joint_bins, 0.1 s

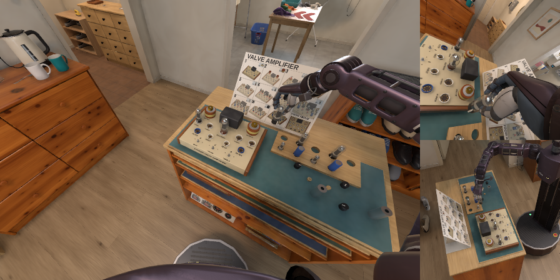R joints 92 55 -91 90 89 -54 4, 577 -212 238, 0 0 -100, 85 53 0, 22, tips 13 21 104, 20 55 105, 5 56 105, -9 36 47, -18 35 42. Torso joints 756. Base. Head 5 52. Camera 126 3 610, 61 5 -79, 8 -100 0

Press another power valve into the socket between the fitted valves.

129 116 126 129 113 124 157 22 128 128 128 128 128 128 128 128 128 128 128 128 128 128 128 128 128 128 128 128 128
